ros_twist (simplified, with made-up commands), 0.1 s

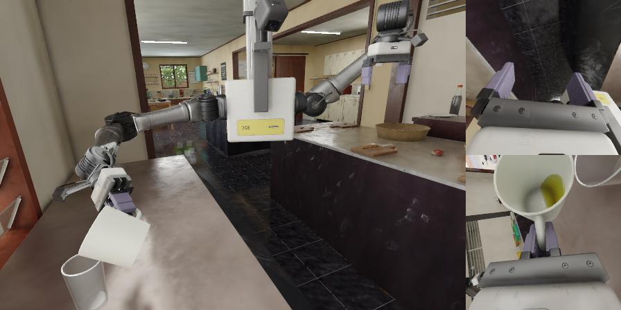R 651 -357 177, 59 66 -47, -7 -54 -84, 12. L 353 358 444, 0 0 -100, 0 -100 0, 94. Base. Camera 1119 -77 445, -96 -5 -29, -4 100 -4

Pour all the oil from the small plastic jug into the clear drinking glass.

right_twist: {linear: {x: 0.004, y: -0.015, z: 0.004}, angular: {x: 0.35, y: 0.05, z: 0.06}}
right_gripper: {position: 0.000}
left_twist: {linear: {x: 0.000, y: 0.000, z: 0.000}, angular: {x: 0.00, y: 0.00, z: 0.00}}
left_gripper: {position: 0.094}
cmd_vel: {linear: {x: 0.000, y: 0.000}, angular: {z: 0.00}}
